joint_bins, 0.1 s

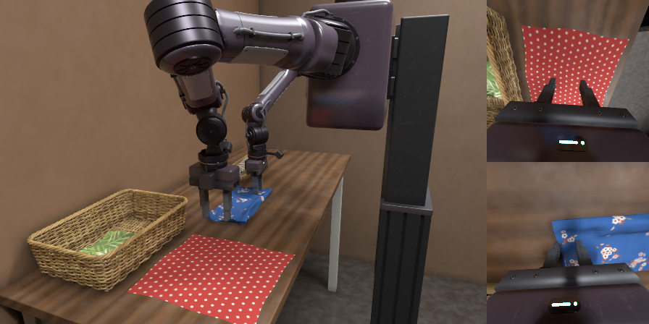R joints 84 47 -125 106 -51 -13 -37, 379 -214 13, 0 3 -100, -5 100 3, 31. L joints 104 67 -128 134 -68 -13 63, 302 251 131, 0 0 -100, -100 0 0, 47. Torso joints 781. Base. Camera -73 930 489, 39 -88 -29, -92 -40 -3

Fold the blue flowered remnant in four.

128 127 128 128 128 128 129 63 128 128 128 128 128 128 128 108 128 128 128 128
